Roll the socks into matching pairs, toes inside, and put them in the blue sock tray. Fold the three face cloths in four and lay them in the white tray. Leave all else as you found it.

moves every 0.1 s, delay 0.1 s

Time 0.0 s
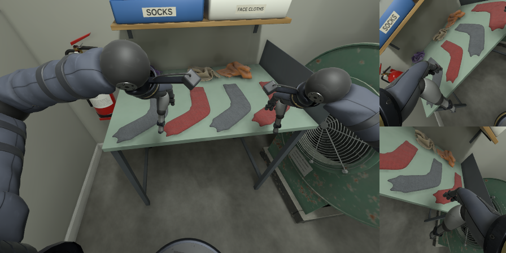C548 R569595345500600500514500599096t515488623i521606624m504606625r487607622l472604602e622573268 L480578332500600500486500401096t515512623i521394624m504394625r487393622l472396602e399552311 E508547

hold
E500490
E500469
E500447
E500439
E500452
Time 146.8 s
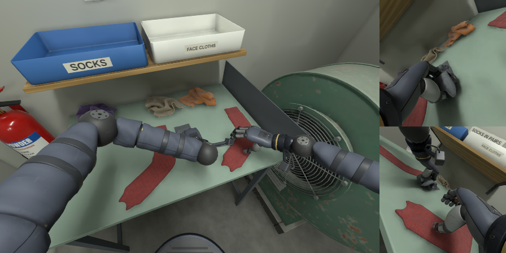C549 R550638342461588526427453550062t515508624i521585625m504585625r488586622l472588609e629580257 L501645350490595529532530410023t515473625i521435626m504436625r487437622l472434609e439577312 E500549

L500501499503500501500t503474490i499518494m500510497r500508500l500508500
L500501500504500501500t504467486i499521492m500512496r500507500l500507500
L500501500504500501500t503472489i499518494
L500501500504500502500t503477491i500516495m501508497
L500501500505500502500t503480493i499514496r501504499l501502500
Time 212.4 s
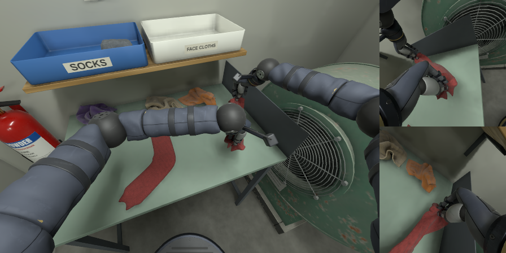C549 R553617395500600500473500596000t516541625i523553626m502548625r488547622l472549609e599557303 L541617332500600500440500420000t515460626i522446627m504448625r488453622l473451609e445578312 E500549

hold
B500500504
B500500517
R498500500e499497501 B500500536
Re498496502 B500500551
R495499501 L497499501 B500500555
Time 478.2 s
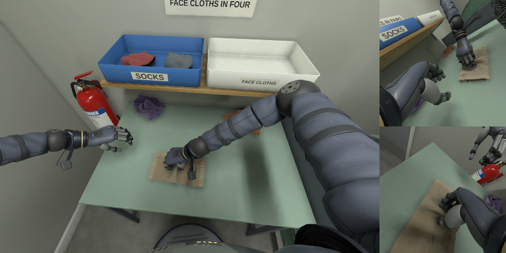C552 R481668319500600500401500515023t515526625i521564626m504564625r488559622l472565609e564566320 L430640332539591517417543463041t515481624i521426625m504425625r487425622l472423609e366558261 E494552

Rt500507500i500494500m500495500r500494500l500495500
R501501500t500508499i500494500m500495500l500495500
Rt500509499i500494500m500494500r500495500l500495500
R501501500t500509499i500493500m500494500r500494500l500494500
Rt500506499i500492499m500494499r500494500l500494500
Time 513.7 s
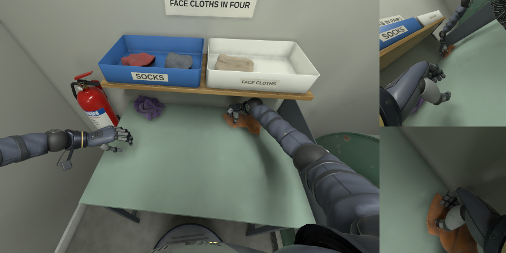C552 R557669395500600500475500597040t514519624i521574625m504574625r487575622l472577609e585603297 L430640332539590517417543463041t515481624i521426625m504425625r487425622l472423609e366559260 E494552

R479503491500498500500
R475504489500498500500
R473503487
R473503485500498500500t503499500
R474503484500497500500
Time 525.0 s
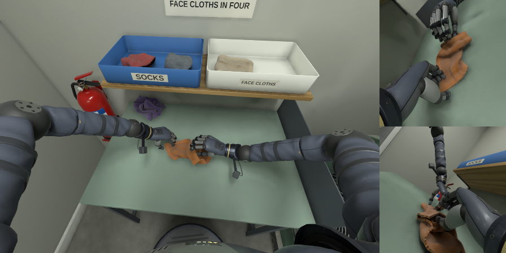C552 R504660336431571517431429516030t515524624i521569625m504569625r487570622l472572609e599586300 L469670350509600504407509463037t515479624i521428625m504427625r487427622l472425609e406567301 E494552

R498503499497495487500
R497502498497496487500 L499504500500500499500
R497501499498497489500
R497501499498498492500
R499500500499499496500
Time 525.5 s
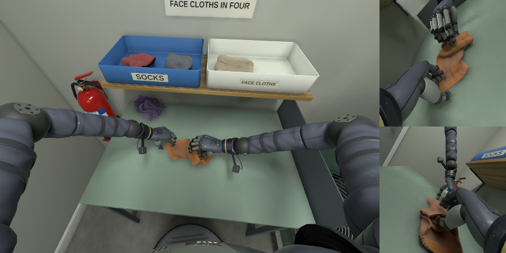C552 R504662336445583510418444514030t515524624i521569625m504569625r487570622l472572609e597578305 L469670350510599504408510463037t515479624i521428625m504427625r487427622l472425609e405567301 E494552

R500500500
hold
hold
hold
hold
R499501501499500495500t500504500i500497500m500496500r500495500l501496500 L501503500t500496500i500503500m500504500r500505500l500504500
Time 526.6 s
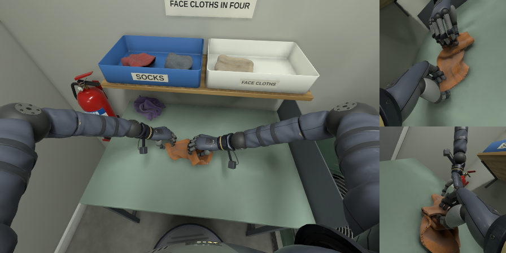C552 R504663335459591507410459515018t515530624i521564625m504562625r487562622l472565609e595572308 L470669350511599505408512463026t515475624i521434625m504435625r487435622l472432609e405568301 E494552

R503501500502500507500t500503500i500496500m500495500r500494500l500495500 L502503500502500493500t500495500i500504500m500505500r500506500l500506500
R503501500502500511500t500504500i500496500m500495500r500494500l500495500 L502503500503501492500t500495500i500504500m500505500r500506500l500506500
R504502500502500515500t500504500i500496500m500495500r500494500l500494500 L501503500504500490500t500495500i500504500m500505500r500506500l500506500
R504502500503500516500t500504500i500496500m500494500r500494500l500494500 L501503500505500487500t500495500i500504500m500505500r500506500l500506500
R503502500502500512500t500504500i500496500m500494499r500494500l500494500 L499504500506500484500t500496500i500504500m500505500r500506500l500506500
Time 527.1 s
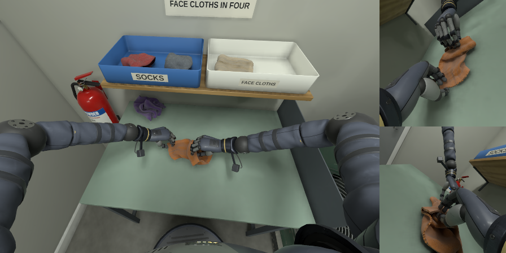C552 R505663335440579511422439513005t515535624i521557625m504554626r487552622l472555609e598581304 L472669351529595511412532465010t515466624i521440625m504443625r487445622l472443609e398579294 E494552

R501501500501500507500t500504500i500496500m500494499r500494499l500494500 L499504500507500483500t500496500i500504500m500505500r500506500l501506500
R500500500t500505500i500496500m500494500l500495500 L498503499506500486500t500497500i500505500m500505500r500506500l501506500
Rt500505500i500495500m500495500 L499503499504500490500t500498501i500505500m500505500r500505499l500506500
Rt500507500i500494500 Lt500498501i500505500m500505500
Rt500503499i500493499 L500502500501500498500t500498501i500505500m500505500
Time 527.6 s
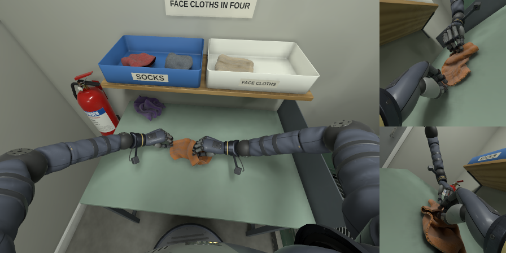C552 R505663335437577511424436513001t515536626i521554626m504550627r487547621l472550610e598583303 L472669351546587518419549468000t515460624i521446626m504450626r487452621l472451610e396591285 E494552

Rt500506498 Lt500496500i500506499r500501500
Rt502521493i499490496m501493496 Lt500495500i500506499
Rt504535485i498484492m501489494 Lt500495500m500502499
Rt506544477i498479489m501487492 Lt500495500
Lt501492497i499507498m500504498
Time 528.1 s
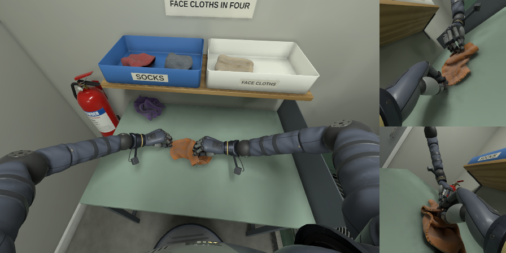C552 R505663335437577511424436513000t514539625i523550625m504549626r487547621l472549610e598583303 L472669351546587518419550469000t515457626i522448626m504451626r487453621l472451610e396592285 E494552

Ri495481491m502487493 Lt502477490i498516494m501508496
Ri497480490 Lt505463481i497523489m502511494
Lt506461479i497524488m502511493
Rt507539478
Lm503510494
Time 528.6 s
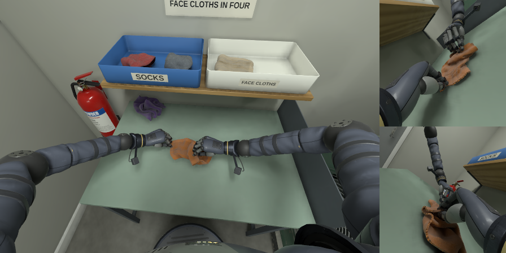C552 R505663335437577511424436513000t514540625i521551626m504549626r487547621l472549610e598583303 L472670351546587518419550469000t513451623i522450626m502453625r487453621l472451610e396592285 E494552

L500500500
L501498501498500506500t505478489i498514494m502504497r499494501l499495501
L503495502495500512500t503505499i499494500m500489500r499486501l498484501
L505494502494500515500t502524502i499479501m500475501r500478501l500475500
L505495502494500515500t500532502i497476501m499478500r501479500l501479499
L505496501494500515500t501527502i499483500m501487499l502487499
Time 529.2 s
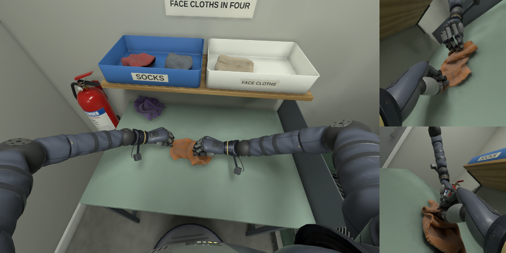C552 R505663335437577511424436513000t514540625i521551626m504549626r487547621l472549610e598583303 L473668351531594512412533466007t515461624i523440626m503437626r487437622l471433611e398580293 E494552

L504497501494500516500t500513500i499491499m501493499r501492499l501494499
L503499502494500514500
L503500502495500512500i499497500
L502500501497500507500
L502498500499500503500
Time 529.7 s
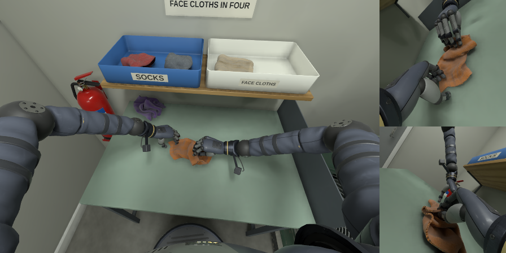C552 R505663335437577511424436513000t514540625i521551626m504549626r487547621l472549610e597583302 L474668351507600502407507464040t515481625i521426626m504426625r488425621l472423609e410564304 E494552

L501499500
L502499501
L503499501
L504499501
L503499501
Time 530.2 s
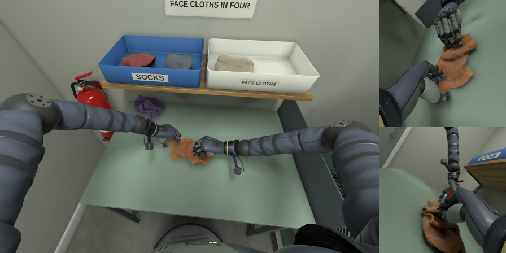C552 R505663335437577511424436513000t514540625i521551626m504549626r487547621l472549610e598583303 L475667352506600502407507464040t515481625i521425626m504426625r488425621l472423609e412563305 E494552

L502499501
hold
hold
hold
L500501499
L500503499500501501500
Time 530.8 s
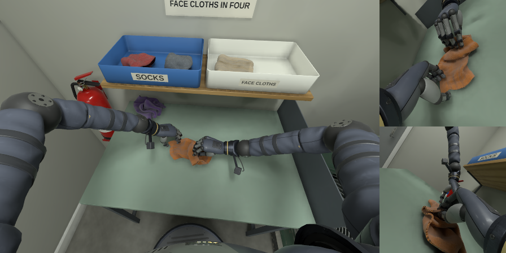C552 R505663335437577511424436513000t514540625i521551626m504549626r487547621l472549610e598583303 L475667352506600502407507464040t515481625i521425626m504426625r488425621l472423609e413563305 E494552

L501504499500502502500
L501504499499502502500
L501504499499502502500
L500505499499502502500
L501504499500502502500
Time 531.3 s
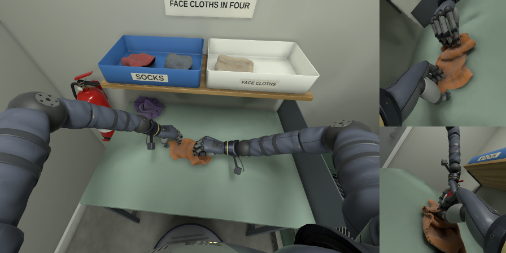C552 R505663335437577511424436513000t514540625i521551626m504549626r487547621l472549610e598583303 L476670352502600501406503467040t515481625i521425626m504426625r488425621l472423609e416564306 E494552

L501503499500502502500
hold
hold
L500502500499500501500t500495500i500505500m500503501r500504500l500504500
L502503500499500502500t500488500i500512500m500511501r500512500l500512500
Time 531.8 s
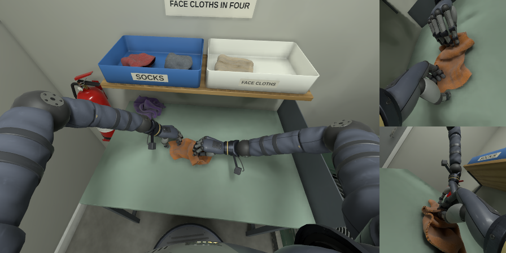C552 R505663335437577511424436513000t514540625i521551626m504549626r487547621l472549610e598583303 L476670352501600501405501468039t515480625i521426626m504427625r488426621l472424609e418563307 E494552

L503503501t500496499i500502499m501500500r500506500l500506500
L502503500t501484496i500508498m500504499r500506500l501506500e503503501
L501504500499500501500t500496500i500505500m500504500r500504500l501503500e502503500
L502503501t501488497i500508499m500504500r500505500l500505500e502504500
L503502501t502480492i499513496m500506498e502503500
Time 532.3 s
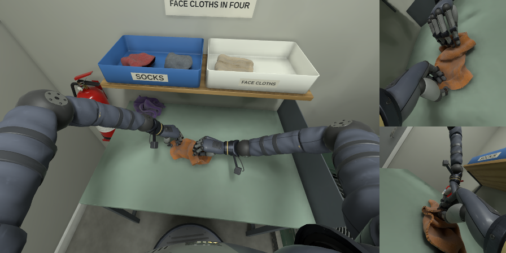C552 R505663335437577511424436513000t514540625i521551626m504549626r487547621l472549610e598583303 L478670352500600500405500468011t516464622i521439624m504437624r488437622l472435609e419563307 E494552

L502503500t504470486i499517494m500509497r500504500l500504500e500503499
L502502500500500501500t502480491i500512496m500506498l500503500e501503500
Lt502486494i500510497m500503500
Lt501490496i500509497r500503500l500503500
L500502500t500495498i499507498m500501501l500503500
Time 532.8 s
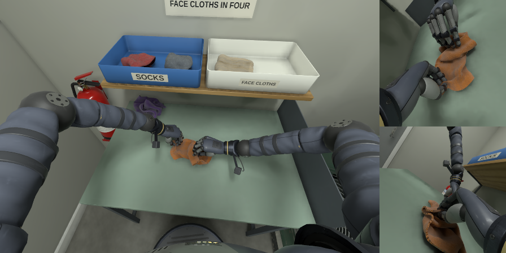C552 R505663335437577511424436513000t514540625i521551626m504549626r487547621l472549610e598583303 L479670353499600500405499468000t516456620i521441624m504442623r488441622l472439609e420564307 E494552

Lt500499500i500505499m500500501r500503500
Lt499502502i500503500m500499502l500502500
L500502500t499504502i500502500
Lt499504502i500501500r500501500
Lt500504501r500502500l500502500
Lt501496499i500504499m500500501
Lt502484494i499510497m500503499
Lt504472486i499516494m501507497
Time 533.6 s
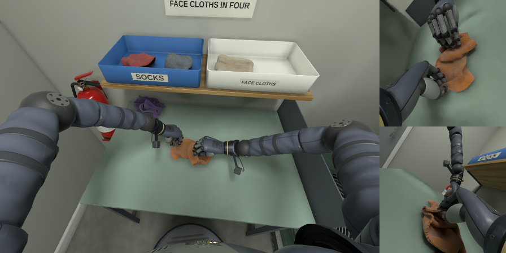C552 R505663335437577511424436513000t514540625i521551626m504549626r487547621l472549610e598583303 L479670353499600500405499468000t516459622i521443624m504444624r488446622l472444609e420564307 E494552

Lt504471485i499517493m501507497
Li499518492m500507497r500501500l500501500
Lm500507497
Lt504471484i498519492m500508497r500502500l500502500
Le498503499
L499502500
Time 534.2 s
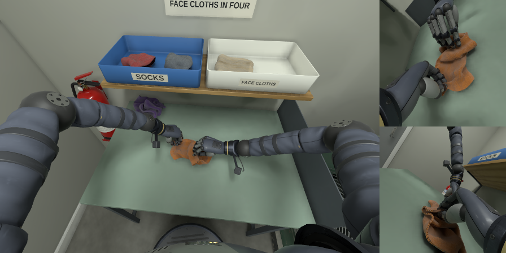C552 R505663335437577511424436513000t514540625i521551626m504549626r487547621l472549610e597583303 L479670353499600500405499469000t514457622i517443625m503446623r488448622l472446609e419564307 E494552

Lt505471484i503520492
Lr500501500
Lm501507497l500501500
L499501500
Lm501508497
Li503521491
L499502500t505470484
hold
R500499500 L498500500r500501500
R500496500e500495502 L497497499i503521491l501501500
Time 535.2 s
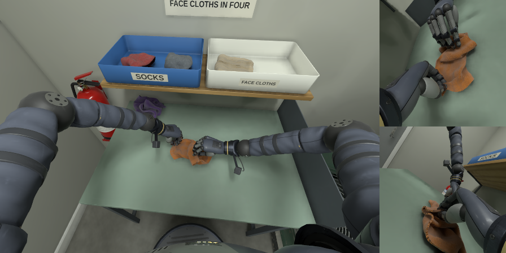C552 R505663335437577511424436513000t514540625i521551626m504549626r487547621l472549610e598583303 L479669352499600500405499469000t514457622i516443625m503446624r488449622l472447609e419564307 E494552

R501492500 L496493498
R502488500 L496489496501500498500t505469483
R503487499500500498500 L495486495501500496500i498522490m501508496r500501500l500501500
R503486499500500497500 L495485495502500495500
R504486500500500497500 L495485494502500494500
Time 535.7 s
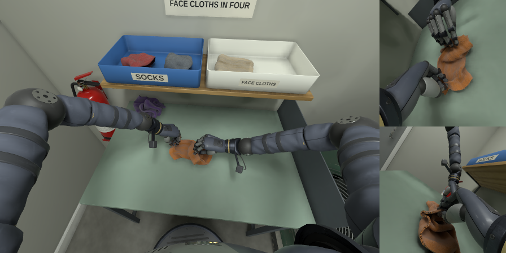C552 R506658335438578511423437513000t514540625i521551626m504549626r487547621l472549610e601577303 L477665351502600501405502468000t517456622i521443626m504447624r488450622l473448609e412561305 E494552

R505487501499500497500 L495486493502500493500
R505489500 L496487494502500494500
R504491500500500498500 L497491495501500495500
R503494500 L499494497
L500498499500500499500
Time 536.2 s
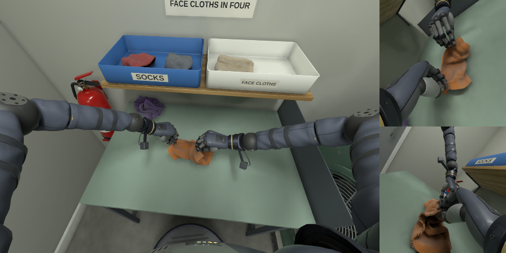C552 R509652335442581511420441513000t514540625i521551626m504549626r487547621l472549610e604572302 L475658348512599504406513469000t516456622i520443626m504448623r488451622l473449609e403561301 E494552

L500499500
hold
R500500500
hold
R501494499500499500500 L499494499500501499500
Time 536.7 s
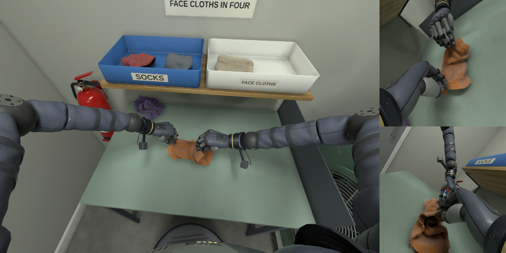C552 R509652335442581510420441513000t514540625i521551626m504549626r487547621l472549610e604572302 L475658348513599504406513469000t516456622i520443626m504448623r488451622l473449609e403561300 E494552

R502487499500498499500 L497487497500502498500
R502479498500497498500 L495478495501503497500
R502474496500496498500e507479499 L494471494501503496500
R503471496500495498500e509480496 L494467494501504496500
R504470497499495498500e508479496 L494468493500504496500
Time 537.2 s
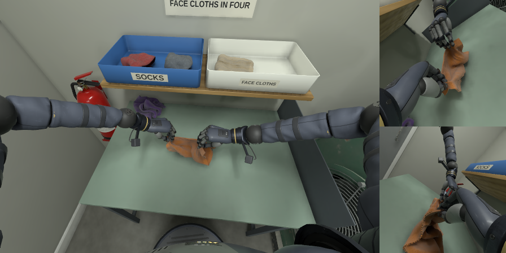C552 R510641334444582507418443508000t514540625i521551626m504549626r487547621l472549610e608562301 L473646345518598505405519474000t516455622i520443626m504448623r488451622l473449609e396554297 E494552

R504470498499495499500e507480496 L494468493500504496500
R504471498500495499500e507482495 L494469493500504496500
R503471497500495498500e507481494 L494468493501505496500e483490486
R503471497500495498500e506481495 L494468493501505496500e484491486
R503472497500495498500e504483495 L493468493500504496500e486490487
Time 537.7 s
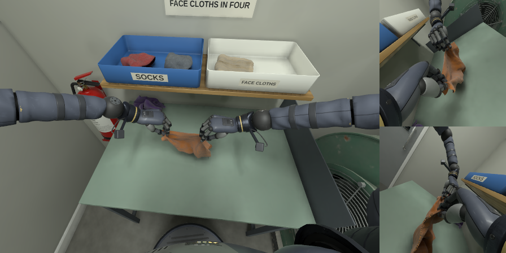C552 R512624332446584501416446500000t514540625i521551626m504549626r487547621l472549610e611552298 L470627341526596505405527482000t516455622i520443626m504448623r488451622l473449609e387548290 E494552

R503472498500495498500e505483495 L494467493501504495500e488486487
R503472499500495498500e504484494 L494469493501504496500e488488487
R503471498500495499500e504485494 L494468493500504496500e489489487
R503472498499495498500e504486494 L494468492500504496500
R503472499499496498500e504488494 L494468493501504496500
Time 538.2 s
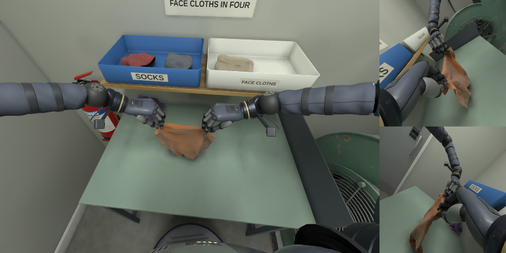C552 R514610331449586497414449494000t514540625i521551626m504549627r487547621l472549610e613544295 L467611338533594504406534489000t516455622i520443626m503447624r488450622l473449609e381541283 E494552

R503478499500497499500e503491495 L495475494500503497500
R502484499500497499500e503495496 L496482495500502498500
R502491500e501498498 L498490498500501499500
Re500498499
hold
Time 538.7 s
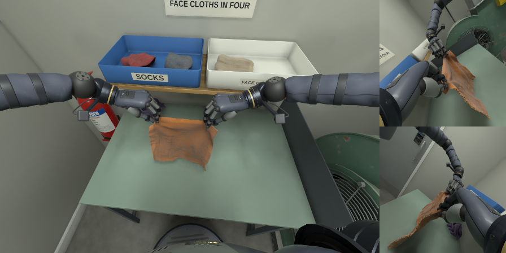C552 R515602331451587494414450490000t514540625i521551626m504550627r487547621l472549610e614541294 L466602335537593503407537493000t516455622i520442626m503447624r488450622l473449609e379538279 E494552

L499500501500500500500
hold
hold
hold
hold
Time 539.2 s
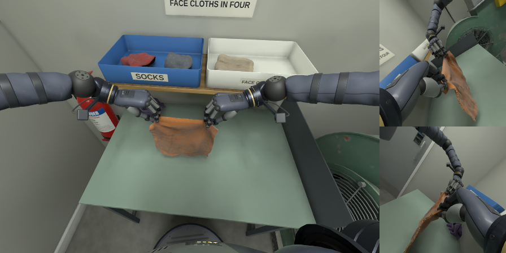C552 R515602331450587494414450490000t514540625i521551626m504550627r487547621l472549610e614540294 L466602335537593503407537493000t516455622i520442626m503447624r488450622l473449609e379538279 E494552

hold
hold
hold
hold
hold
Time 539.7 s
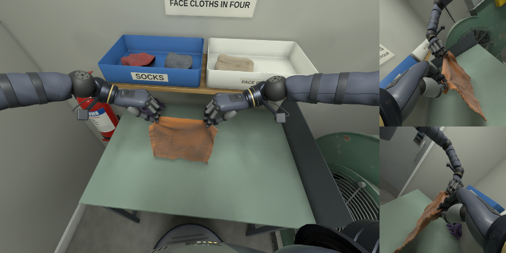C552 R515602331450587494414450490000t514540625i521551626m504550627r487547621l472549610e614540294 L466602335537593503407537493000t516455622i520442626m503447624r488450622l473449609e379538279 E494552

hold
hold
hold
hold
hold
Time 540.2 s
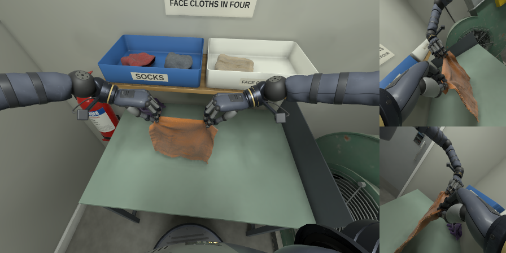C552 R515602331450587494414450490000t514540625i521551626m504550627r487547621l472549610e614540294 L466602335537593503407537493000t516455622i520442626m503447624r488450622l473449609e379538279 E494552

hold
hold
hold
hold
hold
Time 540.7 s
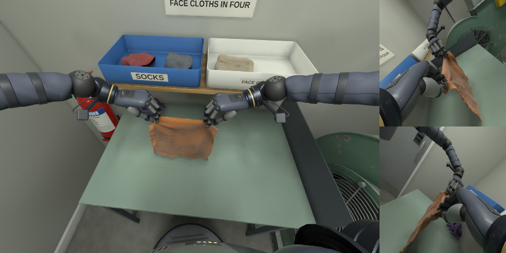C552 R515602331450587494414450490000t514540625i521551626m504550627r487547621l472549610e614540294 L466602335537593503407537493000t516455622i520442626m503447624r488450622l473449609e379538279 E494552

hold
hold
hold
hold
hold
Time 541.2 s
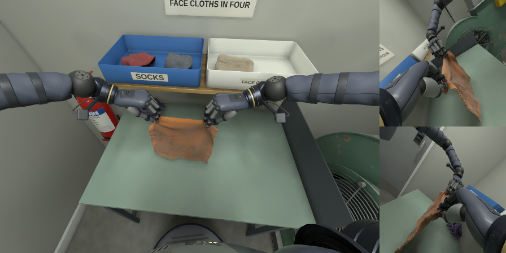C552 R515602331450587494414450490000t514540625i521551626m504550627r487547621l472549610e614540294 L466602335537593503407537493000t516455622i520442626m503447624r488450622l473449609e379538279 E494552

hold
hold
hold
hold
hold
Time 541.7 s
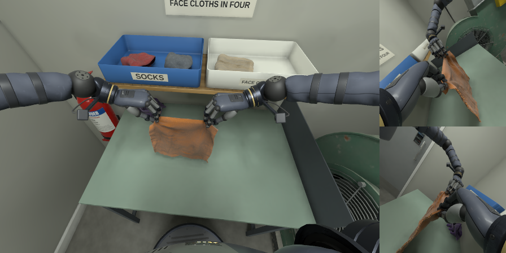C552 R515602331450587494414450490000t514540625i521551626m504550627r487547621l472549610e614540294 L466602335537593503407537493000t516455622i520442626m503447624r488450622l473449609e379538279 E494552

hold
hold
hold
hold
hold
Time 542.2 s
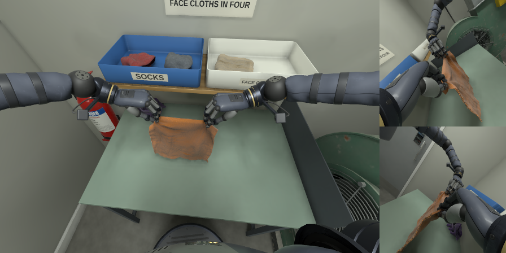C552 R515602331450587494414450490000t514540625i521551626m504550627r487547621l472549610e614540294 L466602335537593503407537493000t516455622i520442626m503447624r488450622l473449609e379538279 E494552

hold
hold
hold
hold
hold
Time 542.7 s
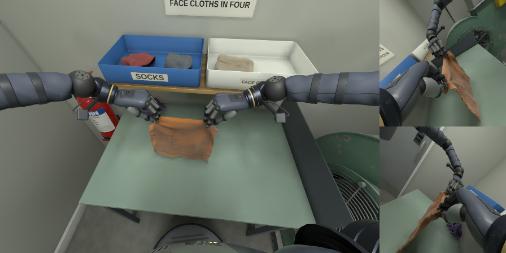C552 R515602331450587494414450490000t514540625i521551626m504550627r487547621l472549610e614540294 L466602335537593503407537493000t516455622i520442626m503447624r488450622l473449609e379538279 E494552

hold
hold
R501501506500502500500 L500506507
R501501512500504500500 L501511513
R502501515500507500500 L501516516
